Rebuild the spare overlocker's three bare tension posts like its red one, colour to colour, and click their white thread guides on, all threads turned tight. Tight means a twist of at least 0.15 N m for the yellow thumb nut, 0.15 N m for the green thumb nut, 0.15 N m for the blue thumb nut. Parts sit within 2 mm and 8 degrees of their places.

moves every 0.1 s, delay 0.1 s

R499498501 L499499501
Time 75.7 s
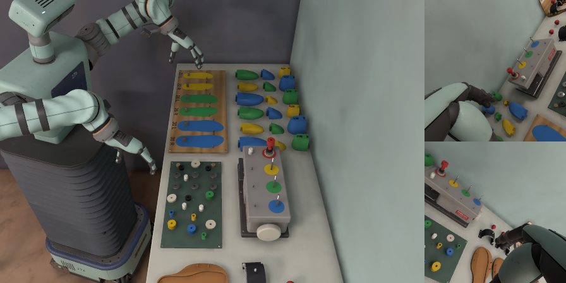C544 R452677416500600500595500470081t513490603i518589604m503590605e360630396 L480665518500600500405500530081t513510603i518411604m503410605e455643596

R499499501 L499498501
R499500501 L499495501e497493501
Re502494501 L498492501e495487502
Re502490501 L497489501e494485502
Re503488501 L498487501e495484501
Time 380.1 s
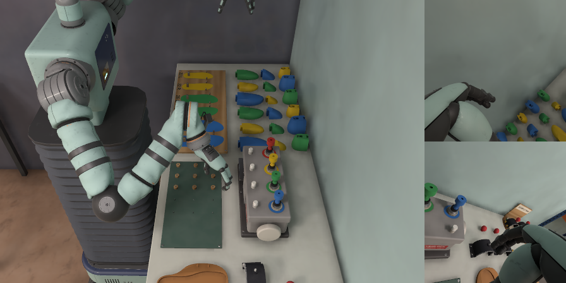C544 R504697421501600500570499428060t513503605i520575605m506575605e438686392 L520630538500600500400500502081t513510603i518411604m503410605e464600605

R499499501
hold
hold
hold
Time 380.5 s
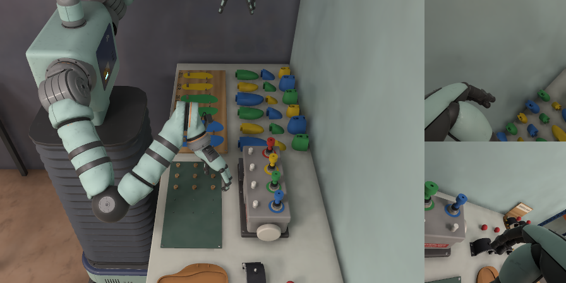C544 R504697421500600500570500428060t513503605i520575605m506575605e438685392 L521630539500600500400500502081t513510603i518411604m503410605e464600605

hold
hold
hold
hold
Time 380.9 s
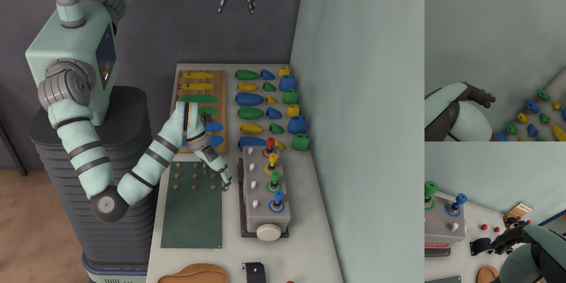C544 R504697421500600500570500428060t513503605i520575605m506575605e438685392 L521630539500600500400500502081t513510603i518411604m503410605e464600605

hold
hold
hold
hold
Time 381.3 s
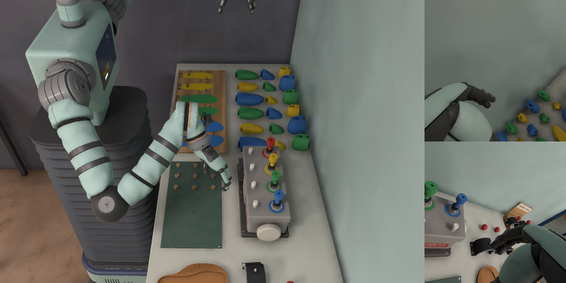C544 R504697421500600500570500428060t513503605i520575605m506575605e438685392 L521630539500600500400500502081t513510603i518411604m503410605e464600605

hold
hold
hold
hold
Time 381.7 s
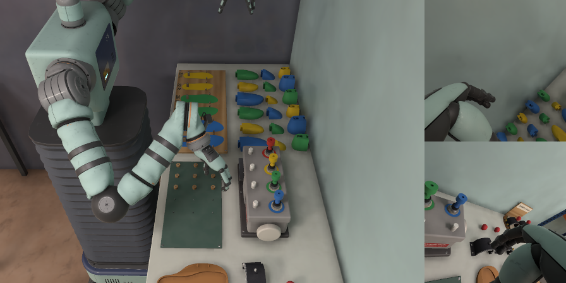C544 R504697421500600500570500428060t513503605i520575605m506575605e438685392 L521630539500600500400500502081t513510603i518411604m503410605e464600605

done
